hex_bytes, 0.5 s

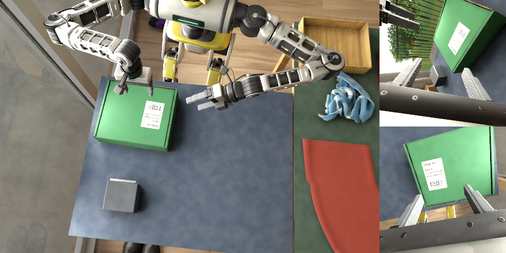R -186 961 427, -1 99 -14, -99 1 15, 80. L 17 984 388, -88 47 -10, 46 88 5, 80. Base. Camera 1220, 0 96 29, 100 0 0

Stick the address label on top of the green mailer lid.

done
